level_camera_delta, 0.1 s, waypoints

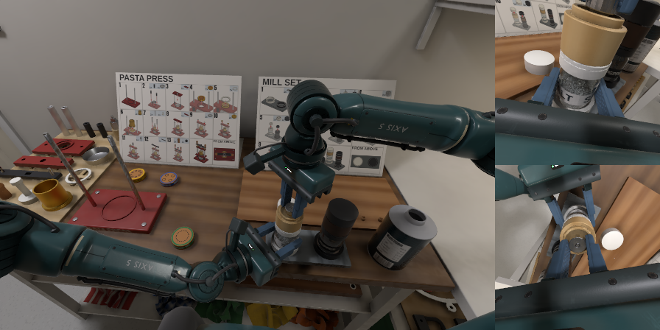R 88 343 284, 0 100 -1, -53 1 84, 24. L 90 441 284, 81 18 56, 57 -1 -82, 51. Base. Camera 497, 0 64 77, 100 0 0

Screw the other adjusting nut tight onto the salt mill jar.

R499499500500500500476 L501500500500498500491 B500499500
